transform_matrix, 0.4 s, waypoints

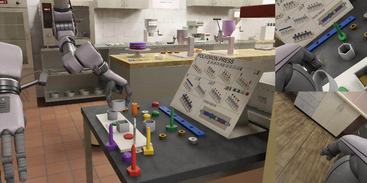R 621 59 124, 0 0 -100, 100 0 0, 96, tips 15 -12 123, 26 105 124, 5 106 125, -16 106 122, -40 102 103. L 221 395 96, 0 0 -100, 2 -100 0, 45, tips 15 -17 124, 23 -78 126, 5 -75 125, -12 -42 56, -28 -40 51. Base. Camera 1155 110 397, -90 35 -25, 37 93 0
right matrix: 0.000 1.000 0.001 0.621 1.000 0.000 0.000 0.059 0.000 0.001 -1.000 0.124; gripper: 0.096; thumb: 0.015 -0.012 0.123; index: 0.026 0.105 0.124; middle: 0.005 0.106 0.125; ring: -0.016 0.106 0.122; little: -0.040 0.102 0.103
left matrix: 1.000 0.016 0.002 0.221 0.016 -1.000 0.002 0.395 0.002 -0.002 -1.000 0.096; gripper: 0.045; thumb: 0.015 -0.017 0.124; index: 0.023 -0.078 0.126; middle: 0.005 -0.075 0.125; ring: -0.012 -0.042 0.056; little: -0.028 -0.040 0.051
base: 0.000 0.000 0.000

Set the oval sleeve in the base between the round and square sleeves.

right matrix: 0.000 1.000 0.000 0.620 1.000 0.000 0.000 0.059 0.000 0.000 -1.000 0.124
left matrix: 1.000 0.015 0.001 0.220 0.015 -1.000 0.002 0.396 0.001 -0.002 -1.000 0.095; gripper: 0.030; thumb: 0.016 -0.036 0.120; index: 0.022 -0.065 0.124; middle: 0.005 -0.066 0.122; ring: -0.011 -0.041 0.057; little: -0.027 -0.039 0.052
base: 0.012 -0.007 0.000
